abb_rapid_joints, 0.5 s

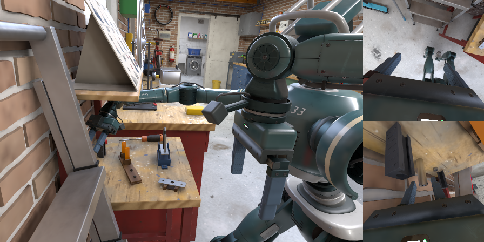R joints 87 33 -93 45 -49 58 -61, 691 -209 71, 35 62 -71, -87 50 0, 38. L joints -11 126 35 123 -50 86 -133, 320 266 227, 0 0 -100, 0 -100 0, 110. Torso joints 301. Base. Camera 491 575 444, -15 -94 -32, -99 13 6
T_ROB_R: MoveAbsJ [87.5,32.7,-93.4,44.7,-49.5,58.1,-61.2], vmax, fine, tool0;
T_ROB_R: g_MoveTo 37.9;
T_ROB_L: MoveAbsJ [-11.0,125.9,35.1,123.1,-49.7,86.4,-133.5], vmax, fine, tool0;
T_ROB_L: g_MoveTo 110.0;
Set_torso [301.5];
Set_base [0.0,0.0,0.0];

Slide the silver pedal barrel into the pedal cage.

T_ROB_R: MoveAbsJ [87.0,32.7,-93.3,44.7,-49.5,57.8,-61.6], vmax, fine, tool0;
T_ROB_R: g_MoveTo 0.0;
Set_base [-0.1,-0.1,0.0];
